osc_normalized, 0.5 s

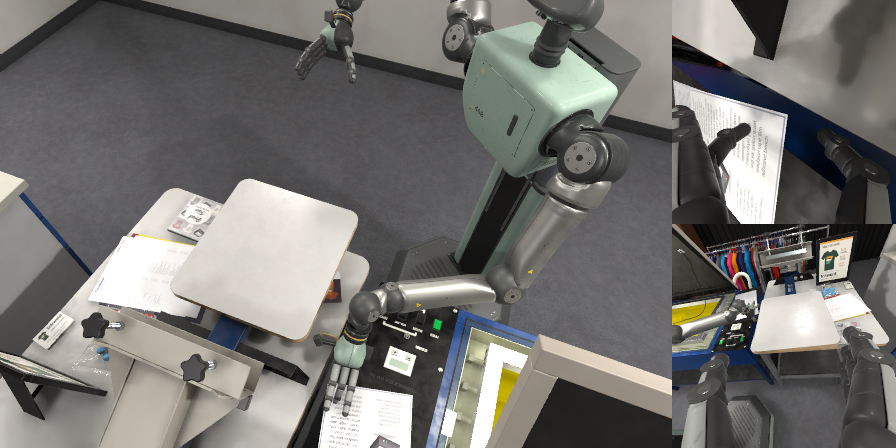R 444 -335 1184, 58 68 -45, 72 -69 -10, 126, tips 0 -75 145, 23 74 147, 0 74 147, -23 74 147. L 690 325 763, 46 40 -80, -40 -71 -58, 77, tips 0 49 145, 23 -99 132, 0 -47 147, -23 -99 132. Camera 849 617 1926, -25 -53 -81, -92 40 2

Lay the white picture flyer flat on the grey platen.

[0.000, 0.000, 0.000, 0.000, 0.000, 0.000, -1.00, 0.000, 0.000, 0.000, 0.000, 0.000, 0.000, 0.000, 0.000, 0.000, 0.000, 0.000, 0.000, 0.060, 0.013, 0.029, 0.113, -0.146, -0.124, 0.27, 0.000, -0.041, 0.001, 0.000, 0.000, 0.000, 0.000, 0.109, 0.000, 0.000, 0.000, 0.000]
